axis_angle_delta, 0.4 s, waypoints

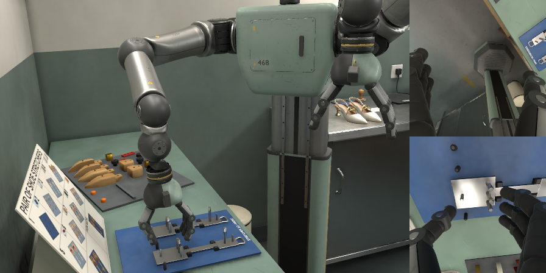R 597 -139 923, -4 6 -100, -71 70 7, 61, tips 0 -40 145, 23 39 147, 0 39 147, -23 39 147. L 498 256 1207, 0 0 -100, 0 -100 0, 126, tips 0 76 145, 23 -74 147, 0 -74 147, -23 -74 147. Base. Camera 1325 354 1429, -85 -45 -29, -45 89 -4

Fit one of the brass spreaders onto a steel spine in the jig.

right position: 0.0 0.0 0.7; rotation: -0.16 0.99 -0.05 0.1; gripper: 6.2; thumb: 0.0 -0.1 0.0; index: 0.0 0.1 0.0; middle: 0.0 0.1 0.0; ring: 0.0 0.1 0.1
left position: 0.0 0.0 0.0; rotation: 0.43 -0.86 0.28 0.1
base: 0.0 0.0 0.0
